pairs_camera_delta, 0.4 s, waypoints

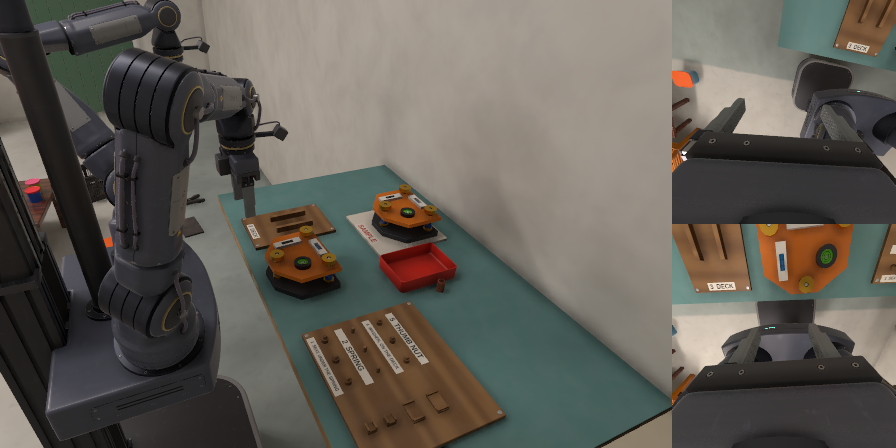R -193 -45 951, -2 84 54, 45 49 -75, 70. L -406 -297 1164, -2 84 54, 49 48 -73, 110. Base. Camera 663, 2 -84 -54

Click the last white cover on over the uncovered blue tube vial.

done
